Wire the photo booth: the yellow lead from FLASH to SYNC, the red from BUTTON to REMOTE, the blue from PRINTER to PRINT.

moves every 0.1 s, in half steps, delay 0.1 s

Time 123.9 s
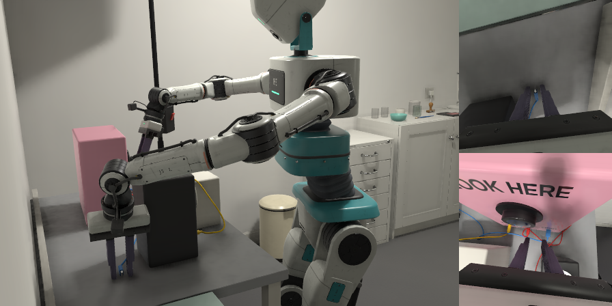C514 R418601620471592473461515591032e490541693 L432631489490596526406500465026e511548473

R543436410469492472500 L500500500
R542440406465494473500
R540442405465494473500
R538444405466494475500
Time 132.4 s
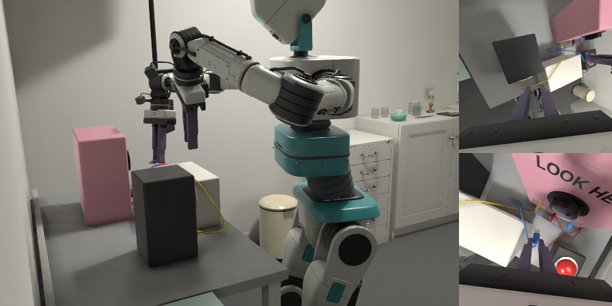C514 R439596616494599485432507573016e485533687 L476561525496594534470466589026e530527458

R587548539509492491500e531510542 L576486440474500500500
R593536538516496487500e520504527 L563490450478500499500
R599524537524500482500 L547492462484500499500
R603516522527508480500 L529496475490502498500
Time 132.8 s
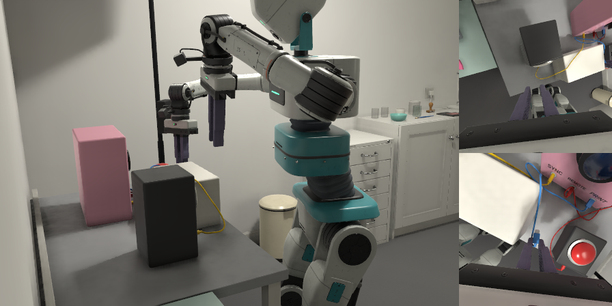C514 R459605625501600494429505570016e491536696 L491558513495598517470482594026e541524453

R601510500524516484500 L514498488493502497500
R587512474512520496500 L507500495
R567520447498524510500
R548526430487526520500 L500500500500500500500
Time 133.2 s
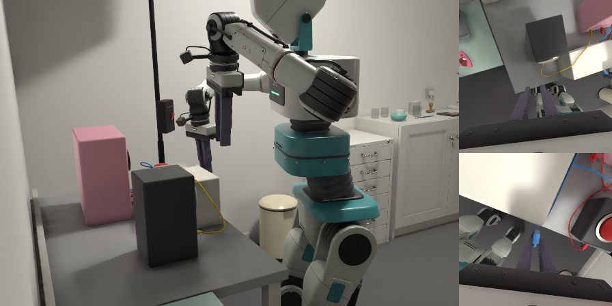C514 R479608623507600506439499579016e489536693 L494557510496599513471486595026e544524453

R533528424480526527500
R520524432480520527500 L500500500
R514516449483514521500
R509510468490510514500
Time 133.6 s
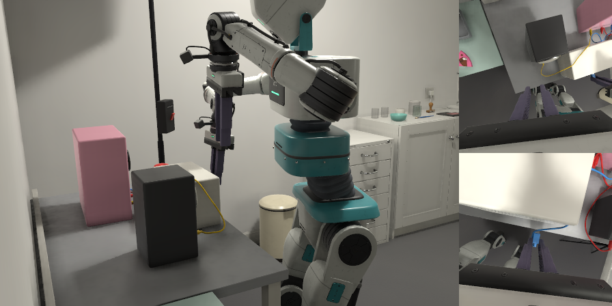C514 R485614608487599494453499588016e485542687 L494557510496599513471486595026e544524453

R503504481495506509500
R503502491
R502502498498500500500
hold
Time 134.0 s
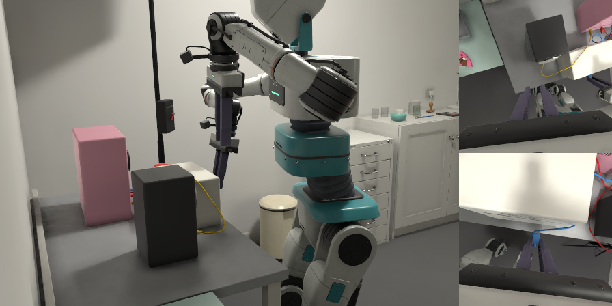C514 R486615604481598492457499590016e484544683 L494557510496599513471486595026e544524453

hold
hold
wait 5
R498494500500510500500
R498486500500524500500
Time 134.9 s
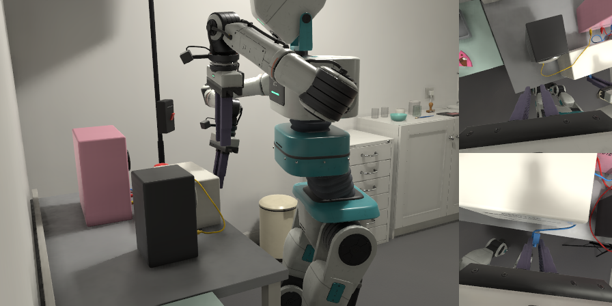C514 R486615604481598491457500590016e484545684 L494557510496599513471486595026e544524453

R496478503502538498500
R496472503502550498500
R496468503500556498500
R496468503500556498500
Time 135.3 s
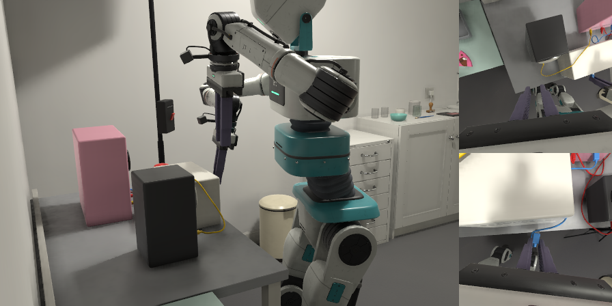C514 R486610605481598497484500599016e482544680 L494557510496599513471486595026e544524453

R496470503500556498500
R498470500500554498500
R498472500500540498500e491480483
R500476502500520500500e494466489
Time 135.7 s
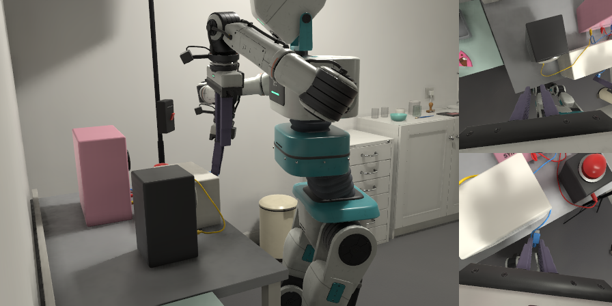C514 R485603605482598504526500597016e480542675 L494557510496599513471486595026e544524453

R502486500500488500500e498464502
R506496497500458500500e504480512
R506500499500446502500
R506500499500444502500
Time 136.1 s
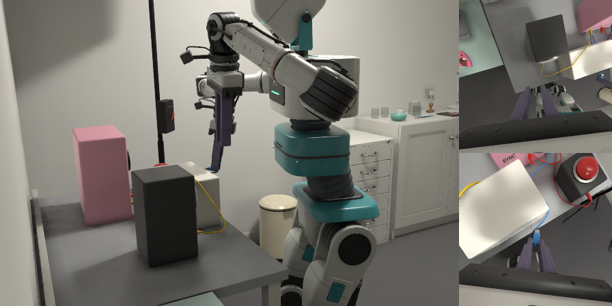C514 R486600605482598503520500598016e479536675 L494557510496599513471486595026e544524452

R508502497500444502500
R507504493500444502500
R511518482500450502500
R516536471498458502500
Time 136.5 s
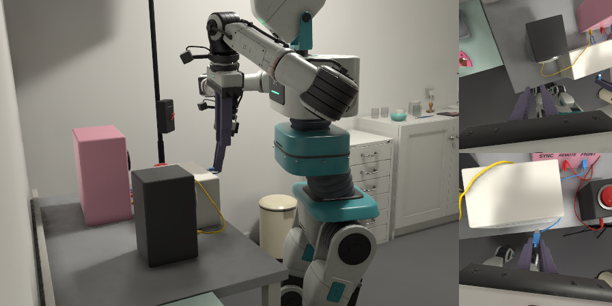C514 R487601604481598496477500597016e481536680 L494557510496599513471486595026e544524452

R518552461498474500500
R520560456500490500500
R519562454
R517558455
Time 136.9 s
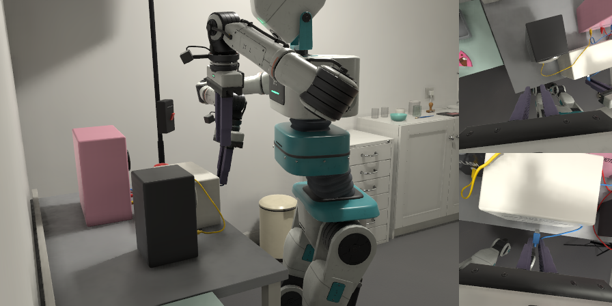C514 R491611596481598492457499590016e479542673 L494557510496599513471486595026e544524452

R515548463
R512536474
R508522485
R503512491
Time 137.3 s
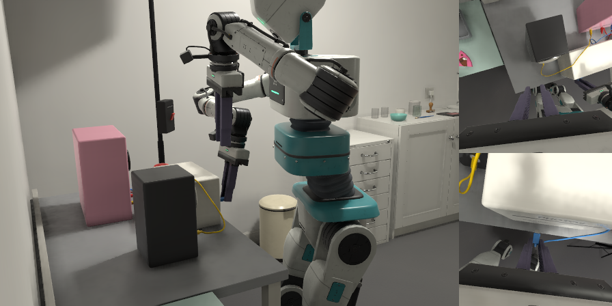C514 R494622588481598492457499590016e478550663 L494557510496599513471486595026e544523452

hold
hold
hold
hold
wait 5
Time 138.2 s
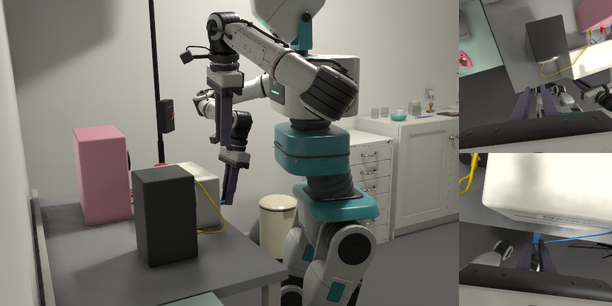C514 R494624587481598491457500590016e478551662 L494557510496599513471486595026e544524452

hold
hold
hold
hold
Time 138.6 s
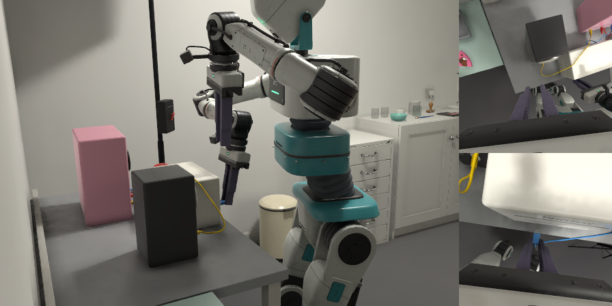C514 R494624587481598491457500590016e478551662 L494557510496599513471486595026e544524452

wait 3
R500500498
R495500495
R491500493
R489500494
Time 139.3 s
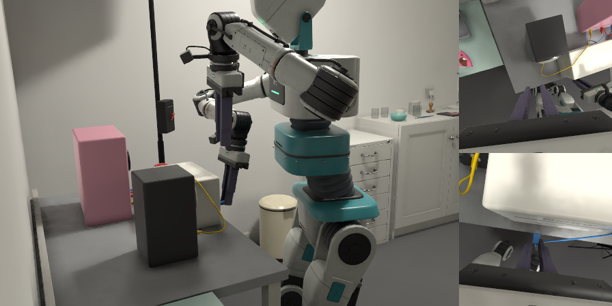C514 R493624587481598491457500590016e478551662 L494557510496599513471486595026e544524452

R487500494
R487498494
R489498494
R489500494
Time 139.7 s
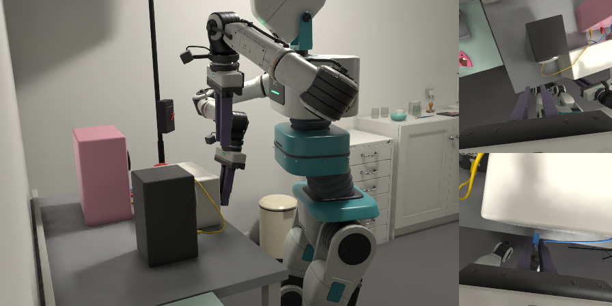C514 R490623585481598491457500590016e477550661 L494557510496599513471486595026e544524452

R489500494
R489502496
R489502496
hold
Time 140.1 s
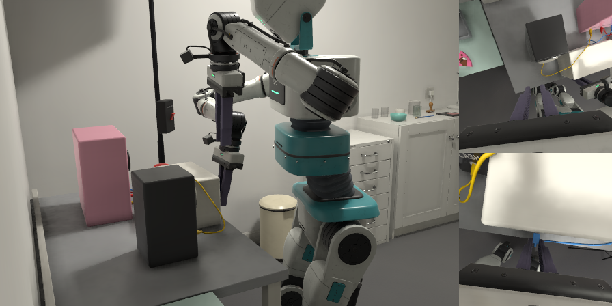C514 R489623584482598492457500590016e477550661 L494557510496599513471486595026e544523452

hold
R489502496
R487502494
R483502493
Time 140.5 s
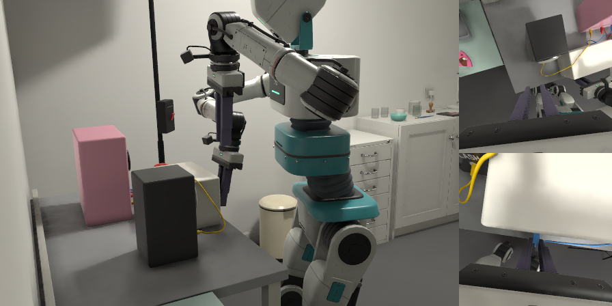C514 R489623584482598492457500590016e477550661 L494557510496599513471486595026e544524452

R480502491
R483502493
R487502494498500502500
hold
hold
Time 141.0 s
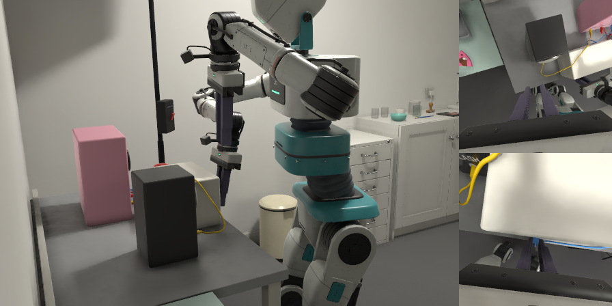C514 R488623584483598492457500590016e477550660 L494557510496599513471486595026e544524452

R491502497
R496502501
R498502500
hold
hold
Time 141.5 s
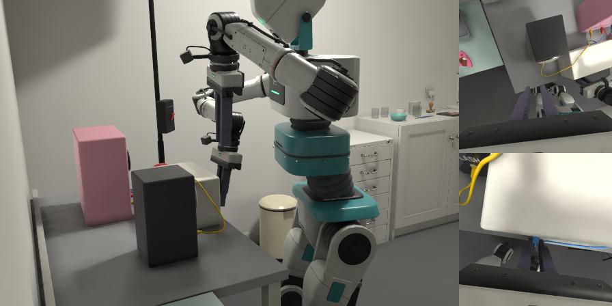C514 R488623584482598491457500590016e477550661 L494557510496599513471486595026e544524452

L490508514500502500491
L481516531498504500483
L468528554498506498500
L458536571498508498484
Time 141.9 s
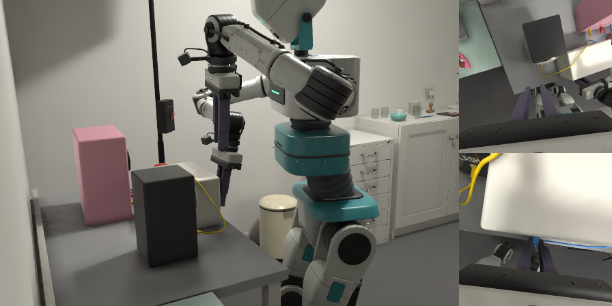C514 R488623584481598491457500590016e477550661 L492559513496599513472487595016e540523454

L452540578496508501500
L450540579496510501500
L449542577498512500500e422500555
L447542577496514501500
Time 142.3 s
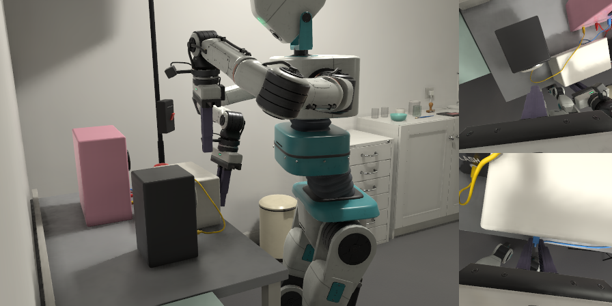C514 R488623584481598491457500590016e477550661 L482568530498600510478490597000e522524463

L445540575494516501500
L444542571494518501500
L445542563494520501500
L448536555494522501500
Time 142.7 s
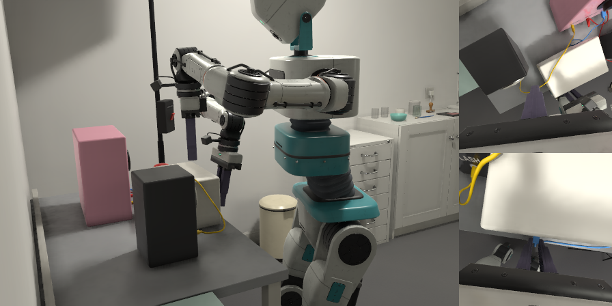C514 R488623584481598491457500590016e477550661 L471577546500600505490495599000e505525478

L458528539494520501500
L467520523494516503500
L480510513496510503500
L491504505498506502500
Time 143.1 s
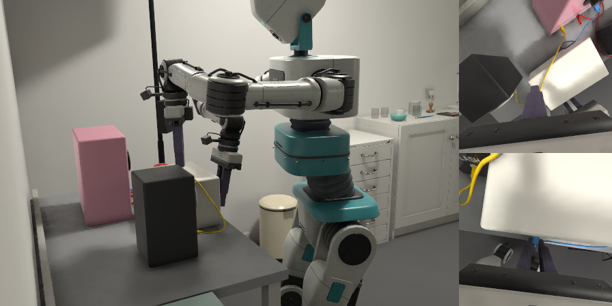C514 R488623584481598491457500590016e477550661 L462583556501600500505500600000e497527490

L496502501
hold
hold
L500516500
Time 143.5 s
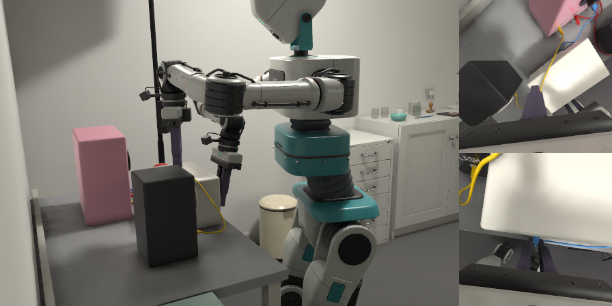C514 R488623584481598491457500590016e477550661 L460584557500600500508500600000e496527492

L500530500
L500536500
L498536500
L498530500e502508498
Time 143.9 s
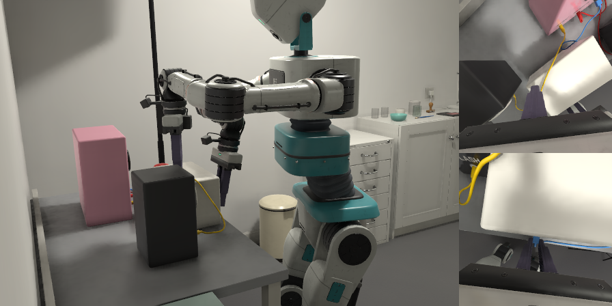C514 R488623584481598491457500590016e477550661 L460590557500600500508500600000e496530491

L500526500
L500522500
L500520500
hold
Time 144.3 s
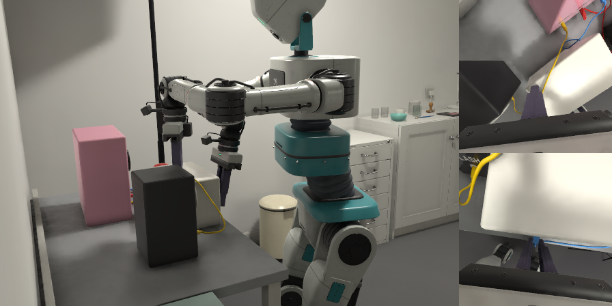C514 R488623584481598491457500590016e477550661 L460594557499600500508500600000e496532491

L500518498
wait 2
R491500497
R487500494
R483502493
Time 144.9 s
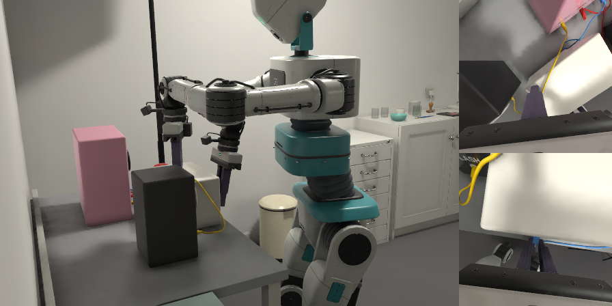C514 R488623584482598491457500590016e477550661 L460594557500600500508500600000e496532491

R478502491
R478502489 L500518500
hold
hold
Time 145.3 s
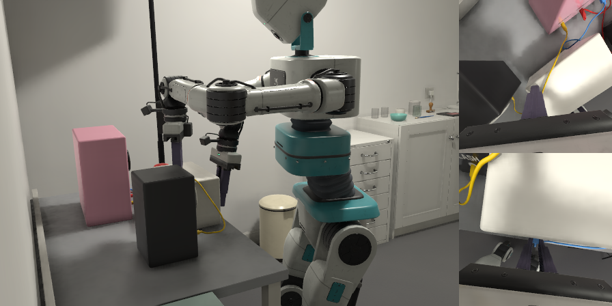C514 R488623584483598492456499590016e477550660 L460594557499600500508500600000e496532491

R474502488
R472500488
R472500486
hold
hold
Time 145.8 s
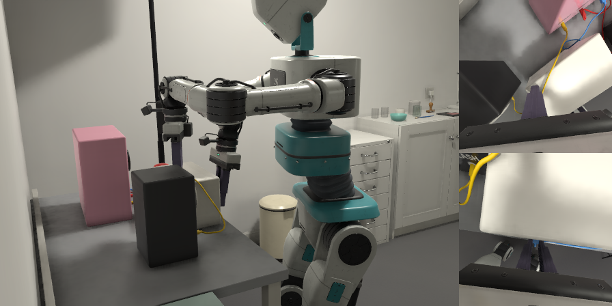C514 R488623584484599493456500590016e477550660 L460594557499600500508500600000e496532491

R485500492
R496500499
R502500502
R507500503
